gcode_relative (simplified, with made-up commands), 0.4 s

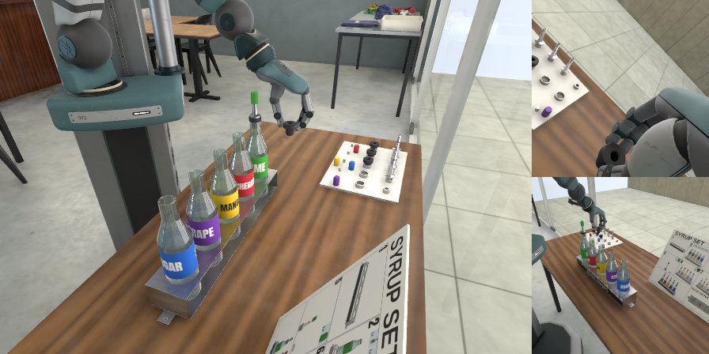R 294 436 225, 0 1 -100, 51 86 1, 21, tips 15 28 124, 24 64 126, 6 65 125. Base. Camera 935 236 506, -82 18 -54, 22 97 -1

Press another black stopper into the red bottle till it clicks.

G91 G1 X7.1 Y-83.7 Z38.6 A0.3 B-0.1 C-6.5 S6.9
M100 (thumb) 0.3 0.2 0.3
M100 (index) 0.7 1.5 0.0
M100 (middle) 0.1 1.8 0.8
